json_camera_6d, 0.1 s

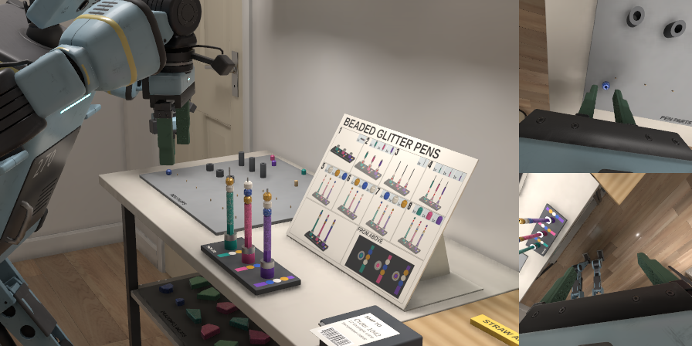R -132 -42 1219, 0 95 30, -11 30 -95, 110. L -252 -40 2153, 1 96 30, 48 26 -84, 29. Base. Camera 1454, 0 -96 -30
{"right": {"position": [-0.132, -0.042, 1.219], "rotation": [0.994, 0.029, -0.108, -0.112, 0.297, -0.948], "gripper": 0.110}, "left": {"position": [-0.252, -0.040, 2.153], "rotation": [0.877, -0.149, 0.456, 0.480, 0.256, -0.839], "gripper": 0.029}, "base": [0.000, 0.000, 0.000]}

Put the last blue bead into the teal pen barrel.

{"right": {"position": [-0.131, -0.042, 1.219], "rotation": [0.994, 0.029, -0.108, -0.112, 0.297, -0.948], "gripper": 0.110}, "left": {"position": [-0.251, -0.022, 2.158], "rotation": [0.877, -0.148, 0.457, 0.480, 0.256, -0.839], "gripper": 0.029}, "base": [0.000, 0.000, 0.000]}
